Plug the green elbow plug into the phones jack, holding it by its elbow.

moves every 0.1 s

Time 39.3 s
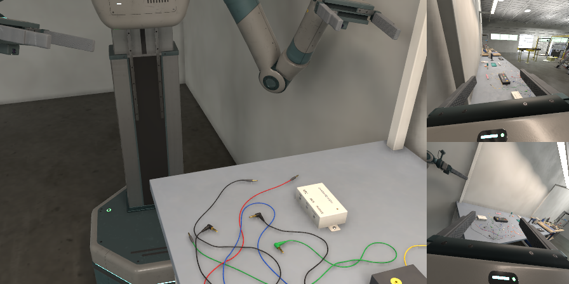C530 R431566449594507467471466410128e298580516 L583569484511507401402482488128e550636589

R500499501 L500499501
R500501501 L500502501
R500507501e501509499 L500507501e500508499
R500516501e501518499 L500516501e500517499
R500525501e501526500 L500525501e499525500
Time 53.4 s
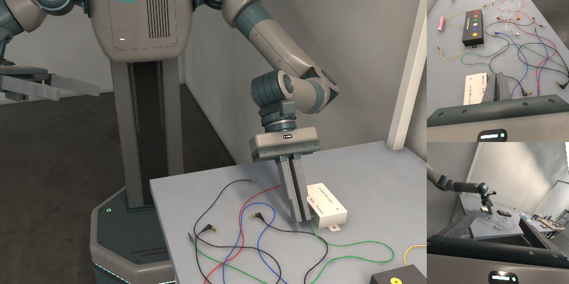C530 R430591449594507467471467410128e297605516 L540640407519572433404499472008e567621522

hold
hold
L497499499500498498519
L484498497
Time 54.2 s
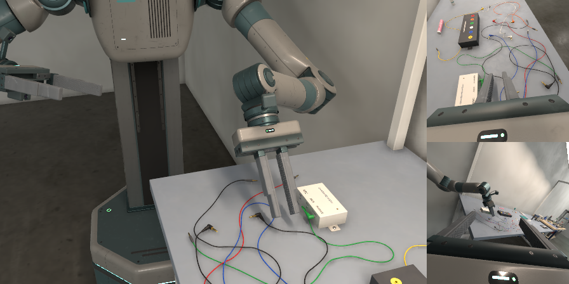C530 R431591449594507467471466410128e298605516 L532636407521572433404500470026e563618516

L474460521e511464485
L483466520e513465489
L492478515e510475494
L499488509
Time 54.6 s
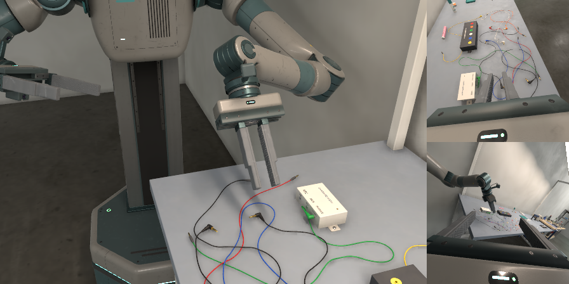C530 R430591449594507467471466410128e297605516 L522623413521571433404500471026e567607512

hold
hold
hold
hold
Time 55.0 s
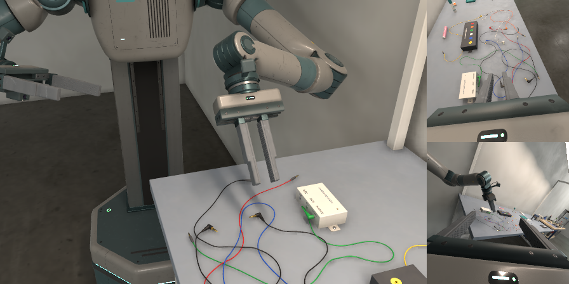C530 R431591449594507467471466410128e298605516 L522622414521572434404500471026e567605511

hold
hold
hold
hold
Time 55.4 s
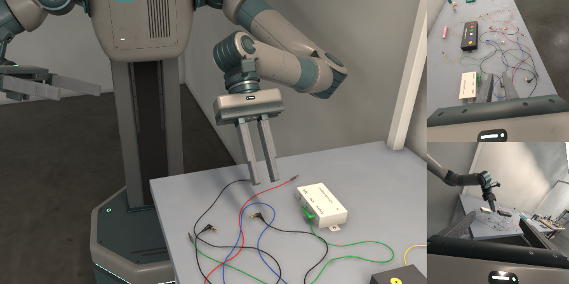C530 R431591449594507467471466410128e298605516 L522622414521572434404500471026e567605511

hold
hold
hold
hold
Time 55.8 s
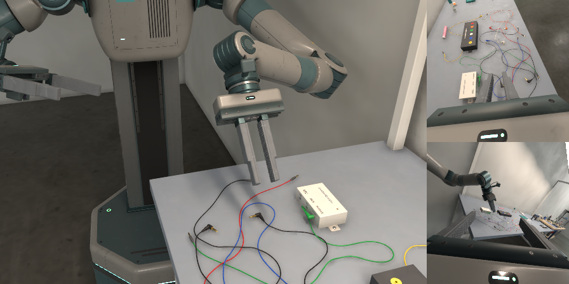C530 R431591449594507467471466410128e298605516 L522622414521572434404500471026e567605511

done
